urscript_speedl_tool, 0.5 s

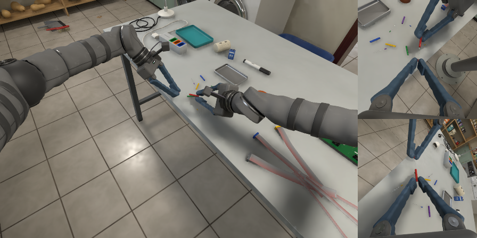R 76 536 544, -48 54 69, 18 -71 69, 5. L -18 536 568, 62 77 -16, -26 0 -97, 2. Camera 584, -1 77 63, 100 1 0

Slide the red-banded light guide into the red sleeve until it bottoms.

speedl(in_tool([0.000, 0.000, 0.000, 0.00, 0.00, 0.00]), a=5) # right
rq_move(255) # right
speedl(in_tool([0.015, 0.000, 0.012, 0.00, 0.00, 0.00]), a=5) # left
rq_move(255) # left
